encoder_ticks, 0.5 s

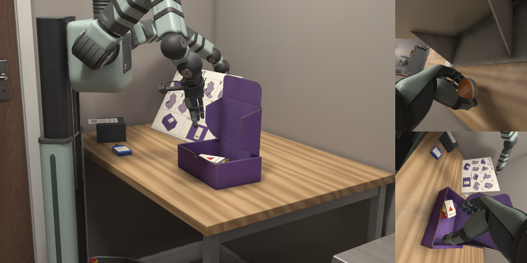R joints 140 6 -40 122 -62 -28 -108, 376 -250 961, 17 1 -99, -8 100 -1, 71, tips 13 -2 104, 18 81 106, 4 81 105, -11 81 102. L joints 109 58 18 60 15 -64 -148, 448 487 832, 9 5 -99, -3 100 5, 50, tips 13 -6 105, 18 -68 106, 3 -70 105, -10 -63 102. Torso joints 732. Base. Camera 471 -1714 1307, -6 97 -25, 100 6 1
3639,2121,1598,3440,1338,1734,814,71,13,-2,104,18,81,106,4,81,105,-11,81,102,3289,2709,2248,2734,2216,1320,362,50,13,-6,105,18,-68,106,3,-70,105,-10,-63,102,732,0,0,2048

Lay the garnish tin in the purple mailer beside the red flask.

3639,2121,1598,3440,1338,1734,814,71,13,-2,104,18,80,106,4,81,105,-11,81,102,3667,2733,2108,2960,2359,1431,401,35,13,-23,103,18,-57,105,3,-65,104,-10,-63,102,732,0,0,2048
